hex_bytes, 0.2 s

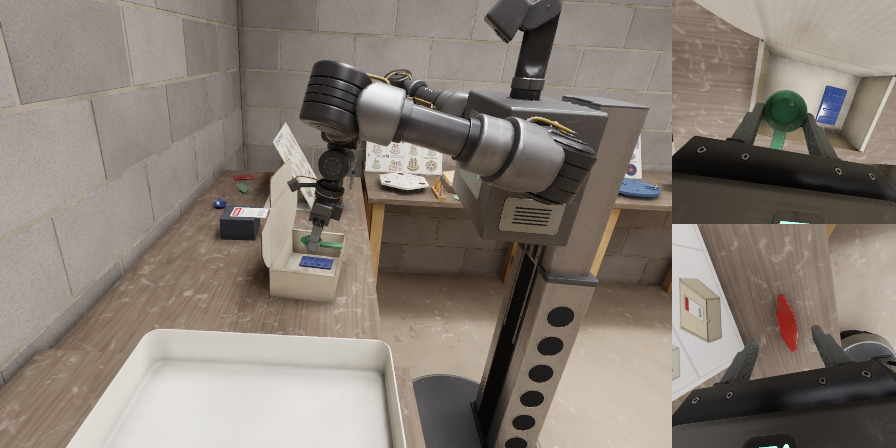R 40 481 1452, 1 97 23, 100 0 -4, 74. L -31 438 876, -22 97 3, 13 0 99, 55. Base. Camera 581, 2 41 91, 100 -5 0

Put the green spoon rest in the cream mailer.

7BF828A108057FE7E652D87981FA3B8008008009EC800800800
